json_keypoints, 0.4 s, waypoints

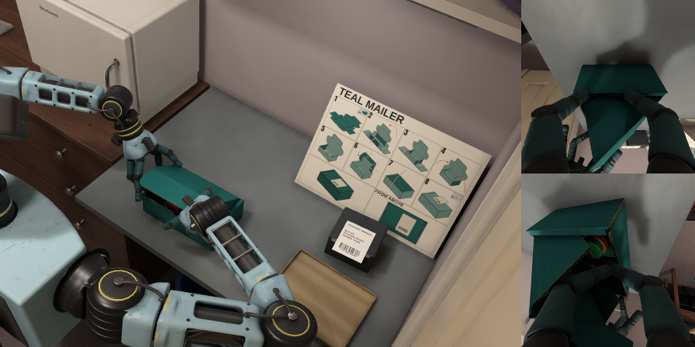R 430 -104 99, 38 52 -77, -92 21 -32, 0, tips 19 -3 126, 19 9 131, -19 66 131, -19 -68 130. L 468 41 93, 2 -48 -88, 100 3 1, 46, tips 19 28 132, 19 -34 132, -19 -84 121, -19 66 131. Base. Camera -191 -603 1139, 59 32 -74, 55 -83 9
{"right": {"points": [384.4, -165.8, 191.2, 439.7, -105.9, 102.5, 421.2, -101.8, 96.0], "thumb": [19.2, -3.1, 126.0], "index": [18.6, 9.0, 130.6], "middle": [-18.6, 66.1, 131.4], "ring": [-18.6, -68.4, 130.1]}, "left": {"points": [465.2, 98.7, 198.3, 500.9, 41.7, 93.6, 434.5, 39.9, 93.0], "thumb": [19.5, 28.3, 132.0], "index": [18.6, -34.3, 131.9], "middle": [-18.6, -83.9, 121.5], "ring": [-18.6, 66.1, 131.1]}, "base": [0.0, 0.0, 0.000]}

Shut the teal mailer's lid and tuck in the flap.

{"right": {"points": [385.9, -162.1, 190.0, 439.6, -102.8, 100.0, 421.0, -98.9, 93.7], "thumb": [19.1, -1.9, 125.5], "index": [18.6, 4.1, 128.8], "ring": [-19.6, -56.9, 134.1]}, "left": {"points": [465.7, 99.3, 196.2, 499.3, 41.9, 91.4, 435.8, 40.3, 91.2], "thumb": [17.8, 33.6, 132.0], "index": [18.6, -25.1, 131.4], "ring": [-18.6, 66.3, 131.2]}}
